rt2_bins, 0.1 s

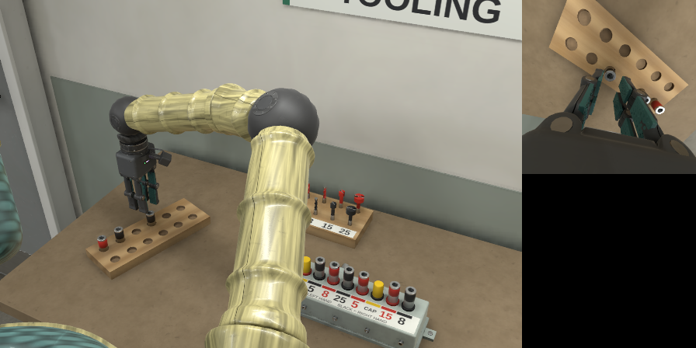R 891 -3 94, -1 -1 -100, -86 52 1, 29. Base. Camera -268 -241 942, 83 -3 -56, -5 -100 -2

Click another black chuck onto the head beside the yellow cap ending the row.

0 128 128 126 128 128 128 189 128 128 128
